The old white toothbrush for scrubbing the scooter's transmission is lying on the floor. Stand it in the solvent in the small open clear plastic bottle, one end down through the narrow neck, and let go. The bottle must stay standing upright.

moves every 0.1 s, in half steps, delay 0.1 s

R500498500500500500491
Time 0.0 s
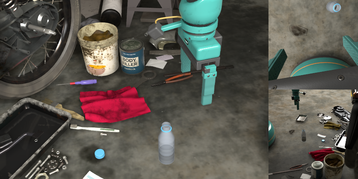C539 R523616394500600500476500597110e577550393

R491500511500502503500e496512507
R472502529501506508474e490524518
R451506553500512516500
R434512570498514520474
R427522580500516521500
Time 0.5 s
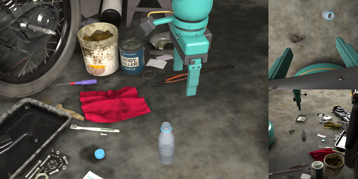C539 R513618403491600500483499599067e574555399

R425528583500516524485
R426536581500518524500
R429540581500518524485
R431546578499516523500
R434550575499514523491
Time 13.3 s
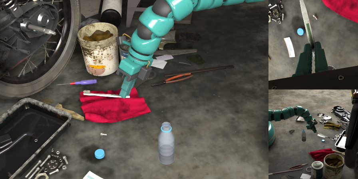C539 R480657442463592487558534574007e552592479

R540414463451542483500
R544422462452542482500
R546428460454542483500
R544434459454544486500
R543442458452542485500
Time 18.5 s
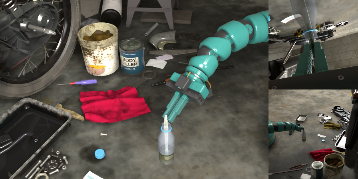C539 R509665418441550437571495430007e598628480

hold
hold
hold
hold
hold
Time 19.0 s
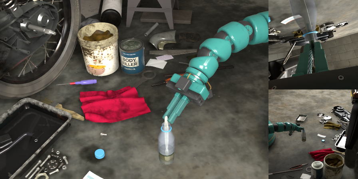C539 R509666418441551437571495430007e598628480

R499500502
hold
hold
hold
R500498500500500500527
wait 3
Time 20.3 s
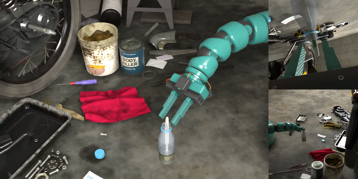C539 R509665419441551437571495430034e599627481

R527446529
R535434539e536458537
R541424541e542452537
R539430540e544456528
R533440532e538468517
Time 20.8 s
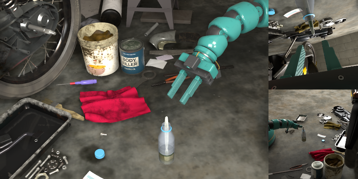C539 R516651427441551438571495429034e606619488

R523460523e525480511
R511480509
hold
R500498500
hold
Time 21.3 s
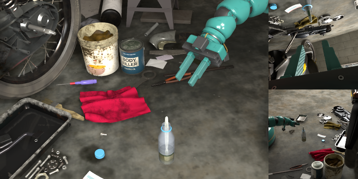C539 R521642432441551437571495430034e611614490

hold
hold
hold
hold
hold
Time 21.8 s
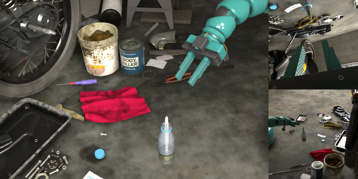C539 R521642432441550437571495430034e611614490

hold
hold
hold
hold
hold
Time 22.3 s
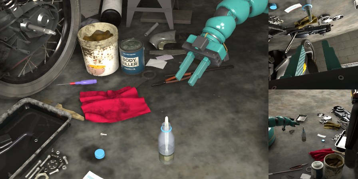C539 R521642432441550437571495430034e611614490

done
